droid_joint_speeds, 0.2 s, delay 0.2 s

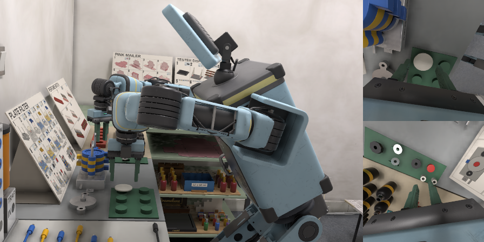R joints 121 49 -86 96 -90 94 -81, 547 -285 84, 0 -1 -100, 80 60 0, 25. L joints 135 25 -107 111 -82 75 -7, 450 74 55, 0 0 -100, -100 0 0, 65. Torso joints 340. Base. Camera 467 1206 484, -16 -97 -20, -99 14 9

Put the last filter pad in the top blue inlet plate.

[-0.16, 0.02, -0.05, 0.02, -0.12, -0.16, 0.00, 0.77, -0.11, -0.02, -0.06, -0.01, -0.13, -0.08, 0.03, 0.41, 0.000, 0.000, 0.000, 0.00]
